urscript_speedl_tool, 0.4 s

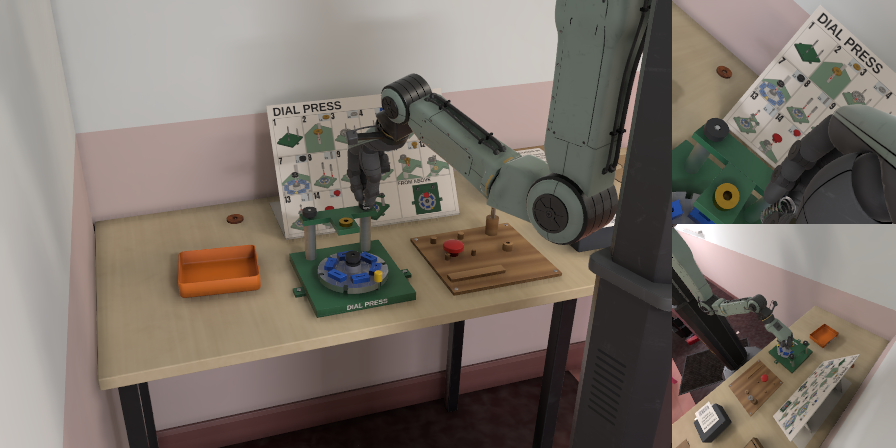R 52 630 1303, 1 100 0, -37 0 93, 7, tips 20 43 148, 31 68 150, 8 70 150, -14 52 68. Base. Camera 1588, -1 47 88, 100 1 0

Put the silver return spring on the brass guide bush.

speedl(in_tool([0.089, 0.024, -0.007, -0.01, 0.00, -0.37]), a=5)
rq_move(255)
set_thumb([0.000, 0.000, 0.000])
set_index([0.000, 0.000, 0.000])
set_middle([0.000, 0.000, 0.000])
set_ring([0.000, 0.000, 0.000])
set_base([0.000, 0.000, 0.000])
